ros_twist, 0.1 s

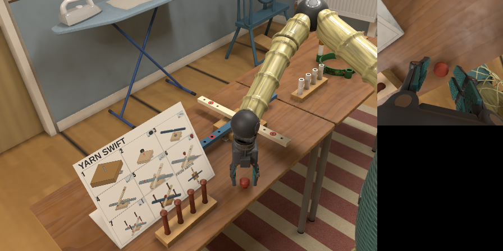R 552 -60 49, 0 0 -100, -91 -41 0, 56. Base. Camera 238 751 959, 42 -67 -61, -88 -48 -9

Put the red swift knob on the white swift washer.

twist: {linear: {x: -0.003, y: 0.005, z: -0.054}, angular: {x: 0.00, y: 0.00, z: 0.00}}
gripper: {position: 0.056}
cmd_vel: {linear: {x: 0.000, y: 0.000}, angular: {z: 0.00}}
